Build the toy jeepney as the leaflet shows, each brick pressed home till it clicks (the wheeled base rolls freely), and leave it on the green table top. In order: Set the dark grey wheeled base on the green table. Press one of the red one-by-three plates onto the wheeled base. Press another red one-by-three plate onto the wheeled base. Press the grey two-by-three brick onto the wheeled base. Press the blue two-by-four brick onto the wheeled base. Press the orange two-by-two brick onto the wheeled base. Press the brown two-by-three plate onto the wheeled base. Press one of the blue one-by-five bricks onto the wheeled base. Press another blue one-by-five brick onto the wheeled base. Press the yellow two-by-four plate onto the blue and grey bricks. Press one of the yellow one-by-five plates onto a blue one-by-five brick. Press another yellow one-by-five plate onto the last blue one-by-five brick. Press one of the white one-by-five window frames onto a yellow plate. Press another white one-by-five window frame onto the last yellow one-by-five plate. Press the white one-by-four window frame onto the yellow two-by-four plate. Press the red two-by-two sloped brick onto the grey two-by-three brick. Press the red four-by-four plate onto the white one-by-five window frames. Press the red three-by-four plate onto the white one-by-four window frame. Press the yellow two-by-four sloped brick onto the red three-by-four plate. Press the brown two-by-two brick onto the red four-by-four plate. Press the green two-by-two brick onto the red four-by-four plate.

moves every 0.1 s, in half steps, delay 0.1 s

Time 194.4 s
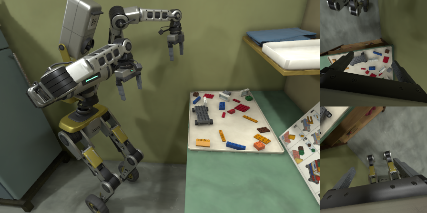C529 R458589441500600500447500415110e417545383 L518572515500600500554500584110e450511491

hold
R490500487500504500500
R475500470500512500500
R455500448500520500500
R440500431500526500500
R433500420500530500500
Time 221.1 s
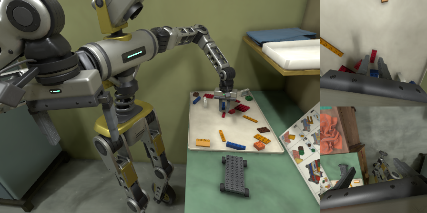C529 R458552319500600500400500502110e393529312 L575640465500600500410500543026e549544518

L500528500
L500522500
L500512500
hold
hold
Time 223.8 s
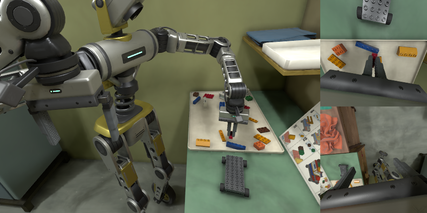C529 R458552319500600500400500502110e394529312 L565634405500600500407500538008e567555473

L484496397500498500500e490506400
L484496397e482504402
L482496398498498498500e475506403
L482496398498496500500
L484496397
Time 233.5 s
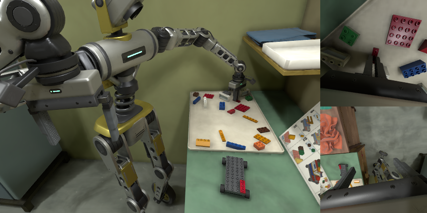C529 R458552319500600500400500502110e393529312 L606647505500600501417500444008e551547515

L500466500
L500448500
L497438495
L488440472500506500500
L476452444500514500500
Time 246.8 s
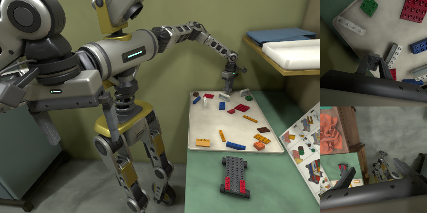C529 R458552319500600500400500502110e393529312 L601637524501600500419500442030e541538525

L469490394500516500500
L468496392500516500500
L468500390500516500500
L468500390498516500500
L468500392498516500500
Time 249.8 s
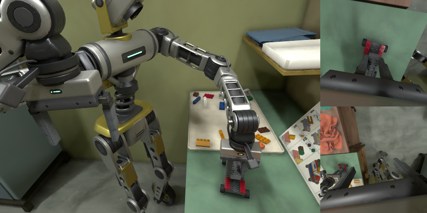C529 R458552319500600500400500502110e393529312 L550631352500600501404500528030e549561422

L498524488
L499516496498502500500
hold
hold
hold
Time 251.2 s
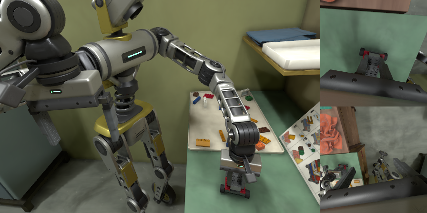C529 R458552319500600500400500502110e393529312 L549637348500600500406500533030e543563417

L504502497
L500504500
L498510500
L498518500
L496526503
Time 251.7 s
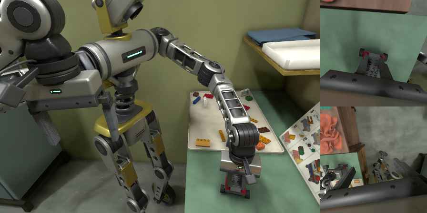C529 R458552319500600500400500502110e393529312 L549638347500600500406500533030e542564417

L496526503
L497524505
hold
hold
hold
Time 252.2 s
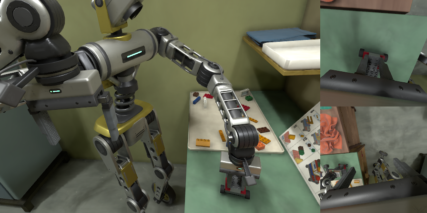C529 R457552319500600500400500502110e393529313 L549639347500600500406500533030e541564416

L499512504
L501504504
L500502502
hold
hold
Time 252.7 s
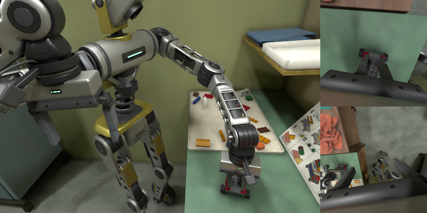C529 R458552319500600500400500502110e393529312 L549639347500600500406500533030e542564417

hold
hold
L498502502500500500510
L498502502500500500509
hold
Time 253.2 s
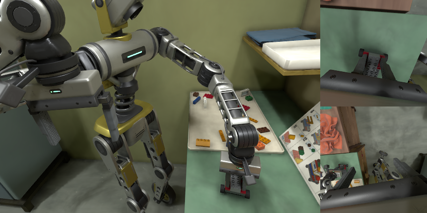C529 R458552319500600500400500502110e393529312 L549639348500600500406500533040e542564417

L502500500
L502498500
L502484500
L501470504500498500500
L505462527500488500500
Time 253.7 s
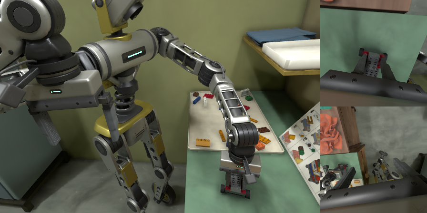C529 R458552319500600500400500502110e393529312 L549637348500600500406500533039e543564417

L511464557500476500500
L521476584500470500500
L522494598500468500500
L523506604502468502500
L523508604502468502540
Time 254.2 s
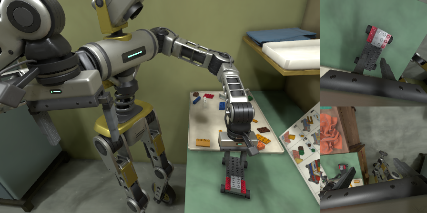C529 R458552319500600500400500502110e393529312 L553630364501600499401501513039e557561435

L523508604500468502540
L521508604500468500540
L522508602502468500540
L522508602502470500540
L522508602500470502513
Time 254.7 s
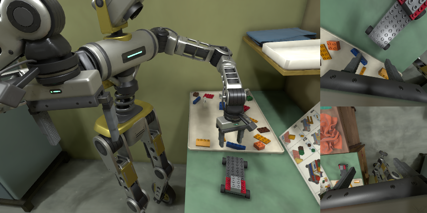C529 R458552319500600500400500502110e393529313 L559632392501600500401500483067e565562462

L522508602500468502500
L523508604500468500500
L523508604500470500500
L522508602502470500500
L522508602502468500500
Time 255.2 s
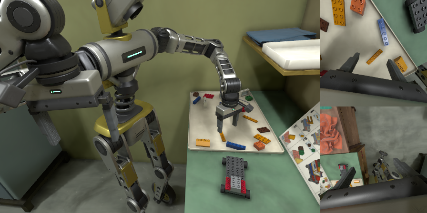C529 R458552319500600500400500502110e393529312 L565634419500600499410500455080e562558489

L522508602500468500500
L522508602500470502500
L524508601500470500500
L524508601500468500500
L523508604500468500500
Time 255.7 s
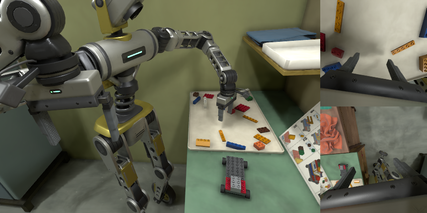C529 R458552319500600500400500502110e393529312 L571636447500600500427500432080e554551510

L523508604500468500500
L522508602500470500500
L522508600502470500500
L521506594502468500500
L519506584500468500500
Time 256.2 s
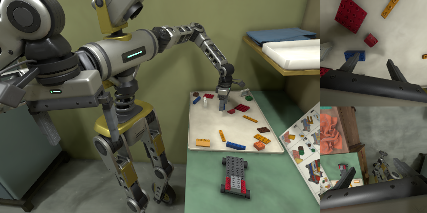C529 R458552319500600500400500502110e393529312 L578639477500600500453500412080e544541523

L513506563500472500500
L508506541500478500500
L504504522500486500500
hold
hold
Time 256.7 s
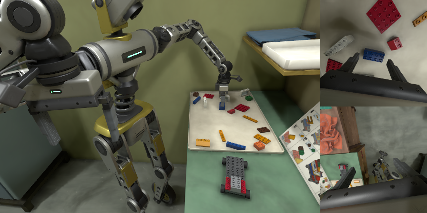C529 R458552319500600500400500502110e393529312 L580640489500600500472500404080e540537526

hold
L500510500
L502520500
L502528500
L502528498
L500522500
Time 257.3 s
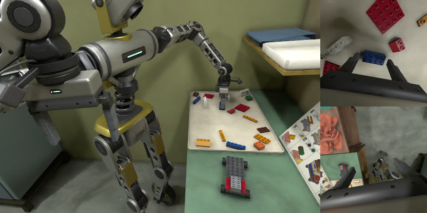C529 R458552319500600500400500502110e393529312 L580644489500600500472500404080e542539525

L500514500
hold
hold
L500500502500498500460
L500500502500498500460
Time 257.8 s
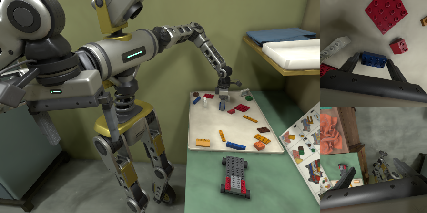C529 R458552319500600500400500502110e393529312 L580647489500600500472500404080e543541524

L500500500500500500460
L500500500500500500490
L500500500500500500490
L500500500500500500490
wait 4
L500484500
L499468496500502500500
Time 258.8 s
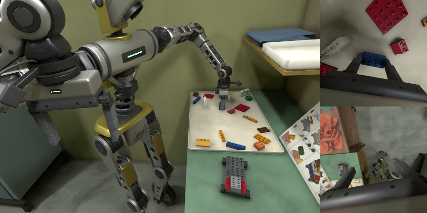C529 R458552319500600500400500502110e393529312 L580647489500600500472500404062e543541524

L495456473500514500500
L487456444500528502500
L482466420500534502500
L481478404500534500500
L479488396500534500500
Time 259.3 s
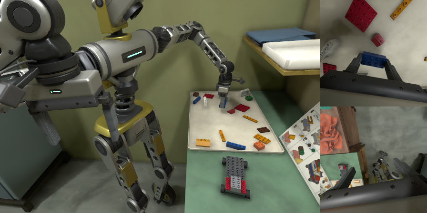C529 R458552319500600500400500502110e393529312 L578637476500600500454500411062e542539524

L479492396500534500500
L479494396500534500500e541534451
L477492396500534500500e544532442
L479492396500534500500
L477494396498532500500
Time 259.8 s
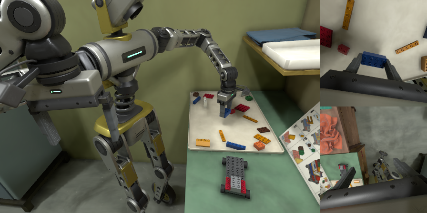C529 R458552319500600500400500502110e393529312 L572634448500600501428500431062e552548513

L479492396498532500500
L478492398500534500500
L479492396500534500500
L477492396500534500500
L477492396500534500500
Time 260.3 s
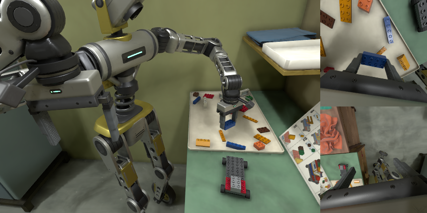C529 R458552319500600500400500502110e394529312 L567632423500600500412500453062e562557492

L478492398500534500500e515512403
L479492396498534500500e509506402
L479492396498534500500
L479492396500534498500
L480492398500534498500
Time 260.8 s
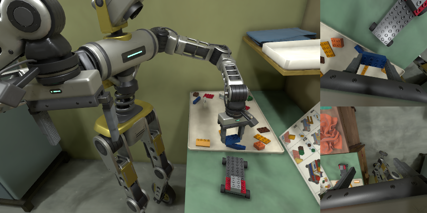C529 R458552319500600500400500502110e393529313 L560630392500600500401500487062e565561466

L478494398498534500500
L478496398498534500500
L481502406500532500500
L484510420500532500500
L489518445498530498500
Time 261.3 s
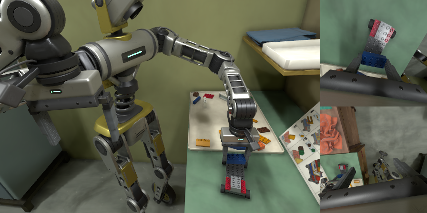C529 R458552319500600500400500502110e393529313 L555630366499600501402499518062e559561439

L494522469498526498500
L498516488
L499506496500504500500
hold
hold
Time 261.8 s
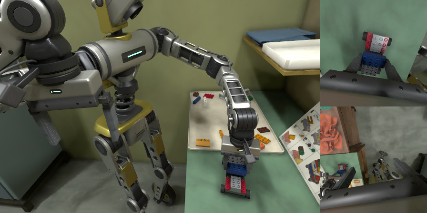C529 R458552319500600500400500502110e393529313 L553633360500600500406500533062e554563430

L500500502
hold
hold
hold
L500512500
L500524502500498502500
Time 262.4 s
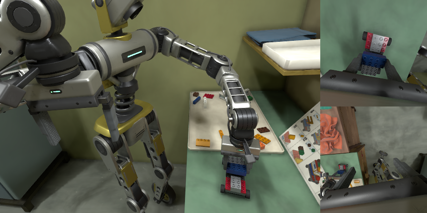C529 R458552319500600500400500502110e393529313 L553633360500600500405500533062e554563430

L500526500
L499520496
L499514496
L500510498
L502506500
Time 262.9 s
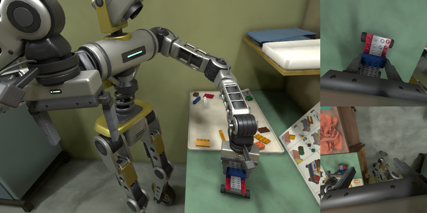C529 R458552319500600500400500502110e393529313 L553639360499600500405499532062e552565429

L502504500
L500518500
L498530502
L499532506
L499526506
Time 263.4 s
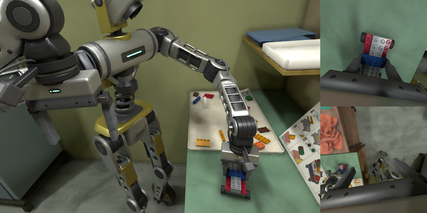C529 R457552319500600500400500502110e393529313 L553640359499600499405500532062e551566429

L499516506
L502506508
L501504506
L501502504
hold
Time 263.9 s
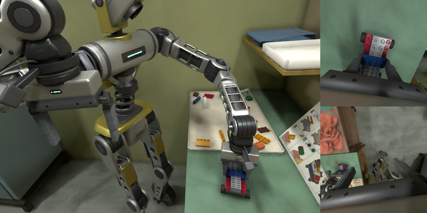C529 R458552319500600500400500502110e393529313 L553640359500600499405500532062e552566429

hold
hold
L500502502502500500510
L500502500500500500509
L500502500
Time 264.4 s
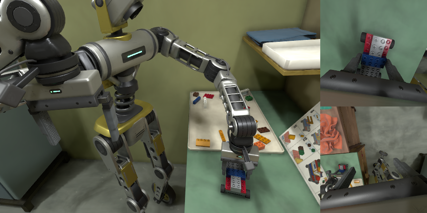C529 R458552319500600500400500502110e393529313 L553640360500600500405500532068e552566429

hold
L500488500
L500468500
L512454510502494500500
L533456532502482500500
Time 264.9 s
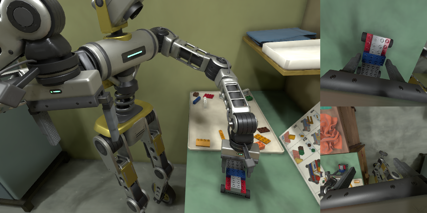C529 R458552319500600500400500502110e393529313 L553637360500600499405500532071e553564430

L556474554500472500476
L569498570500470500500
L576514575500470500500
L578520576500470500500
L579522578500470500500
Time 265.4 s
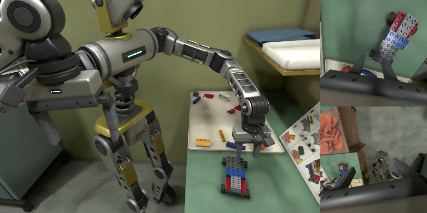C529 R458552319500600500400500502110e393529313 L568633374500600500400500510047e561562444

L579524578500470500500
L574522573500470500500
L569520568500470500500
L556516556500472500500
L541512541502474500500
